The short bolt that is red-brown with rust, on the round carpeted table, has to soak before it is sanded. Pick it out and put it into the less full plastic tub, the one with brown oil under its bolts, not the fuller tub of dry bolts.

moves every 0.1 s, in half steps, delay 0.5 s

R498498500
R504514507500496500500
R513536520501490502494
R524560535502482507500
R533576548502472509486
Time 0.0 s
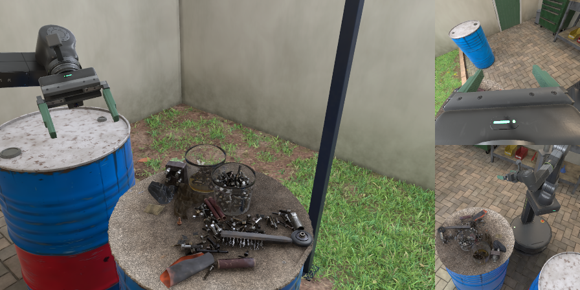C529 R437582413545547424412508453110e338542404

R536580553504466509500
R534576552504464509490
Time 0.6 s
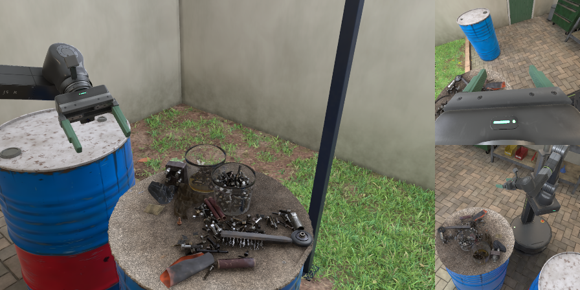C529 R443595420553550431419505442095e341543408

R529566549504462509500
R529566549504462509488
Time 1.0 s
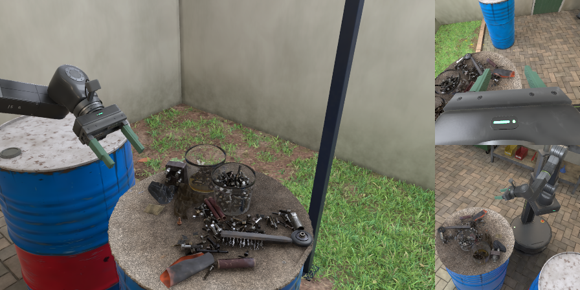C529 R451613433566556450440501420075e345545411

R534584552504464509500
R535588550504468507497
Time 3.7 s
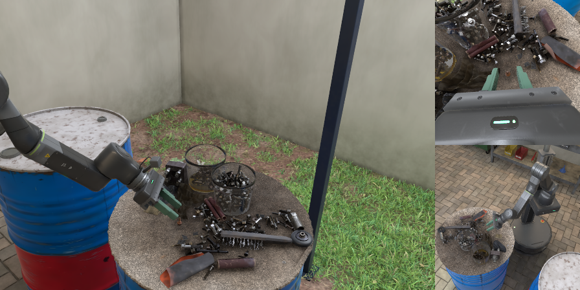C529 R475672459571570493491500400040e379567429

R498498500500500500476
hold
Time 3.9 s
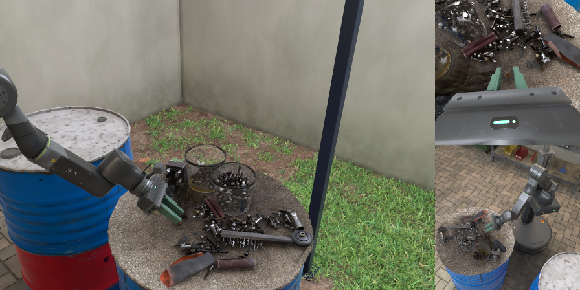C529 R477678459571570493491499400024e382570430

hold
hold
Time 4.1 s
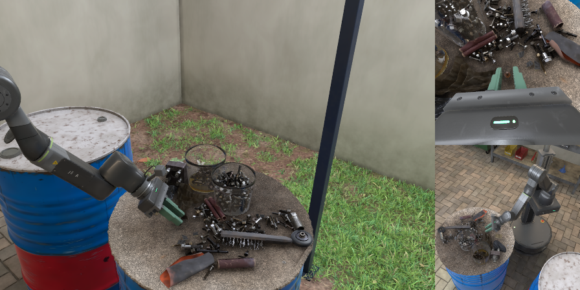C529 R477679459571570493491500400024e383572430

hold
hold
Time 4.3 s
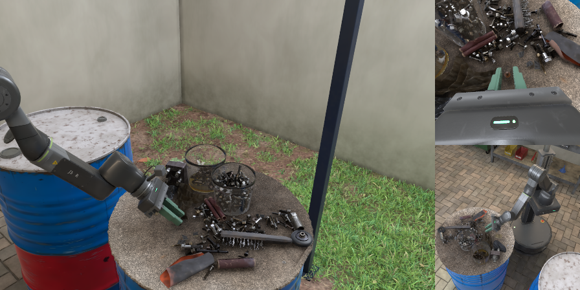C529 R477679459571570493491500400014e383572430

R500474500
R500446502
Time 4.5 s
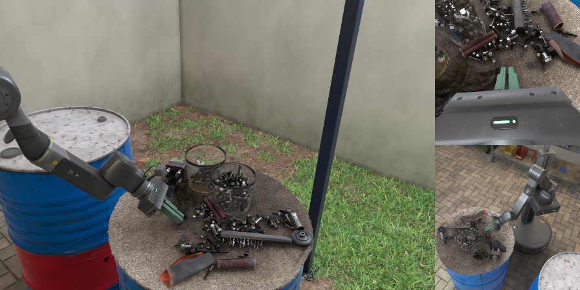C529 R477679459571570493491499400005e383572430

R499422510502494500500
R505410520500486502500
R510408534499480504500
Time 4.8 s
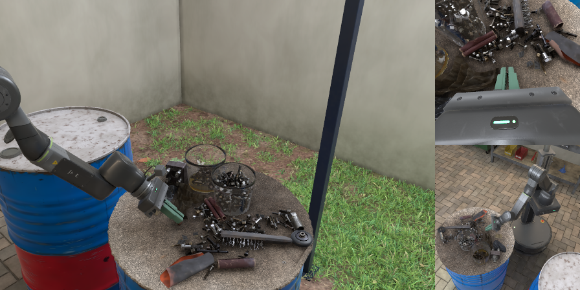C529 R477679459571570493491499400005e383572430

R514414549499478504500
R520428567499474504500
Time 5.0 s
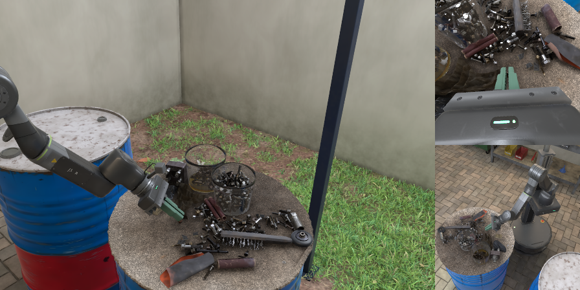C529 R477675459571570493491500400005e382571430

R525444579499472506500
R527460589499472506500
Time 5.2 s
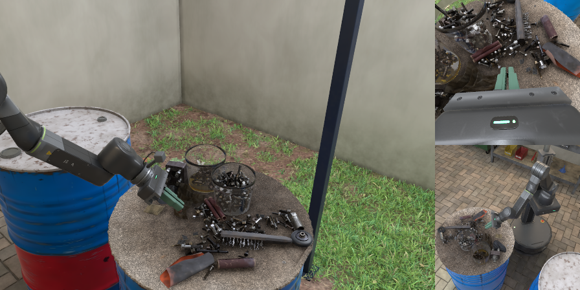C529 R477666461571570496494500400005e378567428

R530472594499472504500
R531482599499472504500
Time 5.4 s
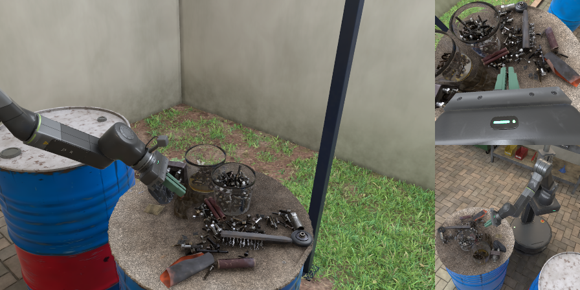C529 R479659464570571500500500400005e374563427

R529490596499474504500
R529498590499478504500
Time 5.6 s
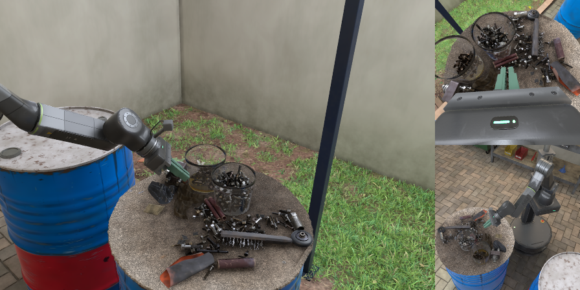C529 R482649474568573508513500401005e372562428

R525504581501484502500
R519510563502490500500
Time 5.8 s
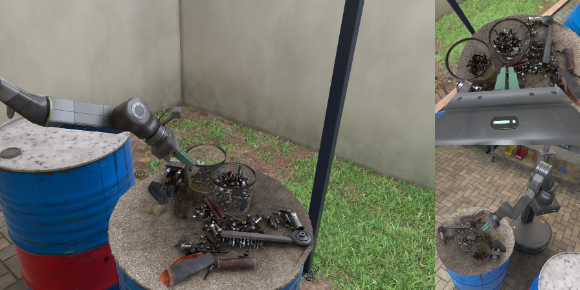C529 R484646481566574513520499402005e373565432

R514510543500494500500
R509506523
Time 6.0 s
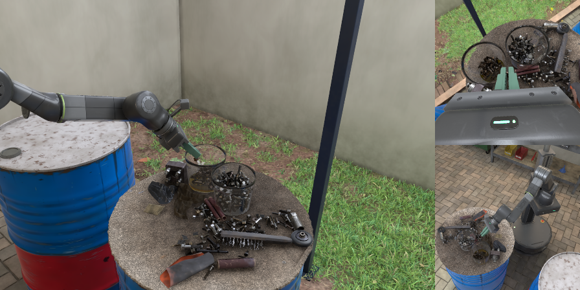C529 R489644495562575521533499406005e376570436

R502502509
R500500502
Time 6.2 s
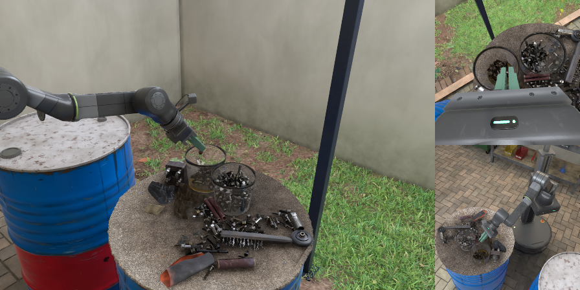C529 R492644505559577525540499408005e380576442

hold
hold
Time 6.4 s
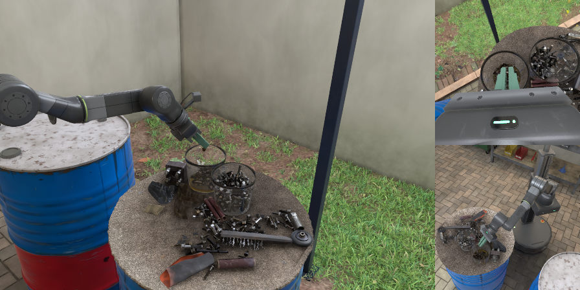C529 R494646512558577527543500410005e383582446

hold
hold
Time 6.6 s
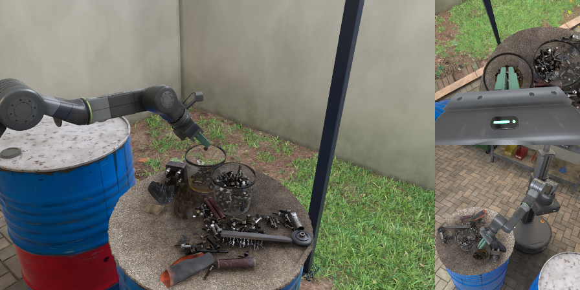C529 R495647514558577528543500410005e384586448

hold
R497496495
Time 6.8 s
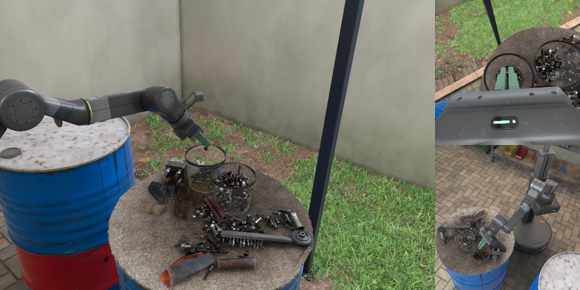C529 R495647514558577528543500410005e385586448

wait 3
R500526498498500508500
R500554498494500515500
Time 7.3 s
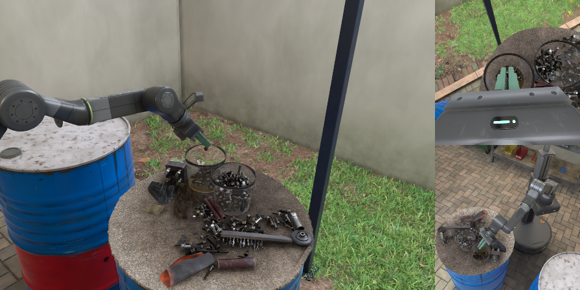C529 R495647514558577528543500410005e385586448

R502570499491500520500
R500568500488500522500
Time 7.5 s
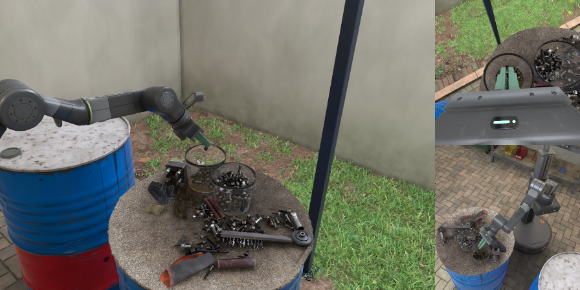C529 R495647514558577528543500410005e384586448

R500562500491500518500
R500550498495500513500
